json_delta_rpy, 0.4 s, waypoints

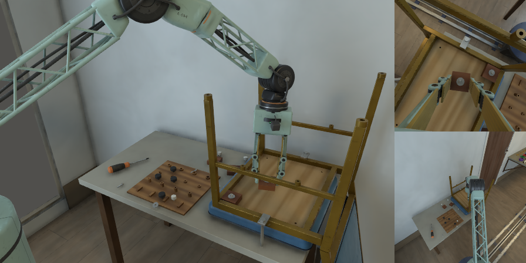R 76 -913 164, -14 11 -98, 46 89 3, 54. Base. Camera -765 -489 803, 88 -19 -44, -24 -97 -6

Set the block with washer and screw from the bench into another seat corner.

{"arm": {"position": {"x": -103.9, "y": -19.8, "z": -7.5}, "rotation": {"roll": -0.2, "pitch": 3.0, "yaw": -15.7}, "grip": 0.27}, "base": {"forward": 0.0, "left": -0.1, "turn_left": 0.0}}
